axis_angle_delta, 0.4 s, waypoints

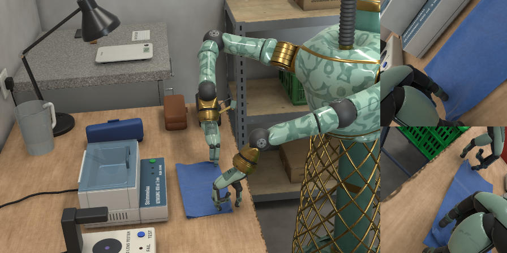R 366 -241 19, -8 -7 -99, 75 65 -11, 21, tips 13 16 104, 13 63 105, 5 37 62. L 523 -71 15, 0 9 -100, -78 62 6, 22, tips 13 -16 105, 13 -63 106, 5 -37 62. Camera 1432 664 867, -65 -60 -47, -66 75 -6

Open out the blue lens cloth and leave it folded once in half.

right position: -0.8 -0.8 -0.1; gripper: 2.1; thumb: 0.0 0.0 0.0; index: 0.0 0.0 0.0; middle: 0.0 0.0 0.0
left position: 0.0 0.0 -0.1; rotation: 0.42 0.90 -0.07 0.1; gripper: 2.1; thumb: 0.0 0.0 0.0; index: 0.0 0.0 0.0; middle: 0.0 0.0 0.0
